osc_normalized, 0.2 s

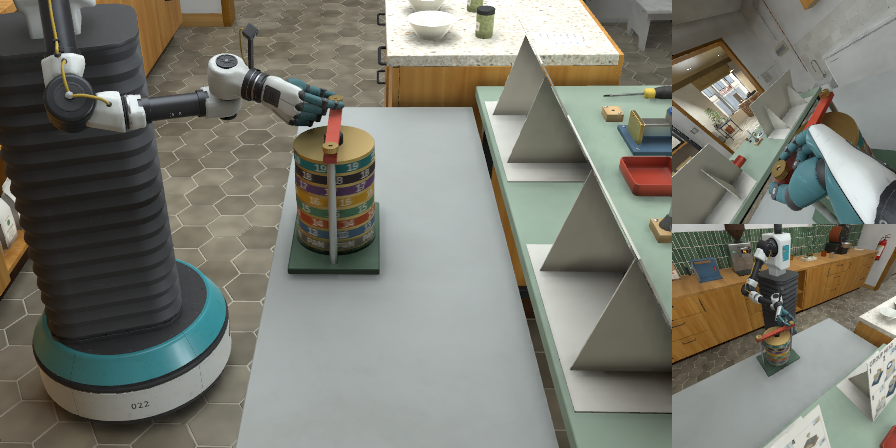R 507 -507 264, 96 2 -27, 3 -100 1, 20, tips 15 22 125, 15 72 126, 6 44 74, -10 40 66, -22 39 59. Base. Camera 168 -1889 878, 20 82 -54, 97 -25 -2

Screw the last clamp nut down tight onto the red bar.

[0.000, 0.000, 0.000, 0.000, 0.000, -0.007, 0.57, 0.000, 0.000, 0.000, 0.000, 0.000, 0.000, 0.000, 0.000, 0.000, 0.000, 0.000, 0.000, 0.000, 0.000, 0.000, 0.000, 0.000, 0.000]
